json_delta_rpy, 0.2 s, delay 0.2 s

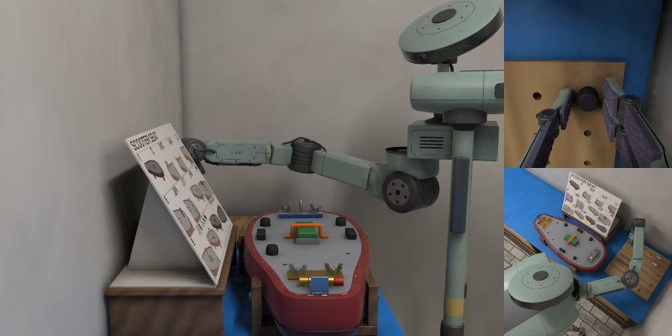R 805 126 33, 0 0 -100, 93 36 0, 34. Base. Camera 68 1431 451, 39 -91 -15, -92 -39 -2

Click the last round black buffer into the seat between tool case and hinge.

{"arm": {"position": {"x": -0.1, "y": 0.0, "z": -0.5}, "rotation": {"roll": 0.0, "pitch": -0.2, "yaw": 0.0}, "grip": 0.08}}
